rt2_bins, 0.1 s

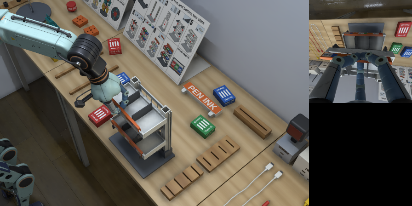R 395 -571 1137, 20 -17 -97, 54 84 -4, 3, tips 0 -7 146, 6 2 146, -14 7 147. Base. Camera 44 -1197 2062, 39 48 -79, 77 -64 -1

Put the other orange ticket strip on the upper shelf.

0 128 128 126 127 124 129 241 128 128 128 128 128 128 128 128 128 128 128 128
